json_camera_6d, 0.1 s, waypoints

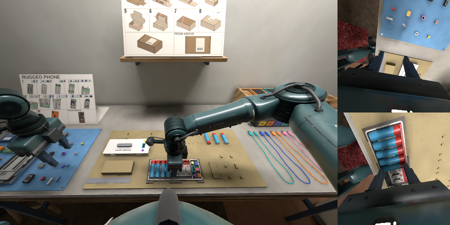R 19 215 450, 0 79 61, -1 -61 79, 53. L -376 143 390, 0 79 61, -1 -61 79, 53. Base. Head 0 38. Camera 492, 0 -79 -61
{"right": {"position": [0.019, 0.215, 0.450], "rotation": [-1.000, 0.006, -0.008, -0.010, -0.608, 0.794], "gripper": 0.053}, "left": {"position": [-0.376, 0.143, 0.390], "rotation": [-1.000, 0.010, -0.007, -0.012, -0.614, 0.789], "gripper": 0.053}, "base": [0.000, 0.000, 0.000], "head": [0.000, 0.661]}

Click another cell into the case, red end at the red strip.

{"right": {"position": [0.018, 0.207, 0.444], "rotation": [-1.000, 0.009, -0.006, -0.011, -0.618, 0.786], "gripper": 0.053}, "left": {"position": [-0.376, 0.143, 0.389], "rotation": [-1.000, 0.018, -0.013, -0.022, -0.614, 0.789], "gripper": 0.053}, "base": [0.000, 0.000, 0.000], "head": [0.001, 0.660]}
